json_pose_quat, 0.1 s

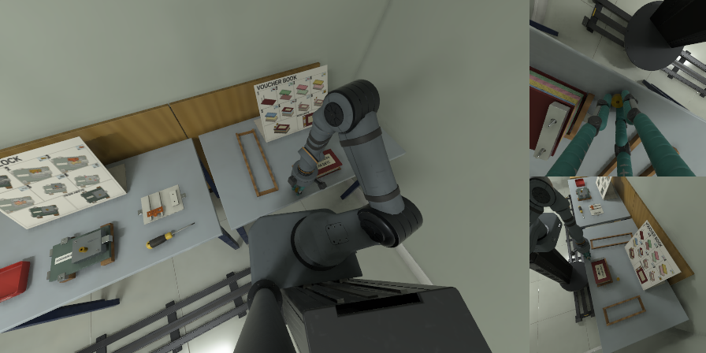R 332 -43 15, -1 -1 -100, -100 4 1, 23. Base. Camera 4 161 810, 47 -6 -88, -13 -99 0
{"arm": {"position": [0.332, -0.043, 0.015], "rotation": [0.004, 0.692, -0.722, 0.000], "gripper": 0.023}, "base": [0.000, 0.000, 0.000]}

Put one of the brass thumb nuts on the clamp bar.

{"arm": {"position": [0.332, -0.043, 0.019], "gripper": 0.017}}
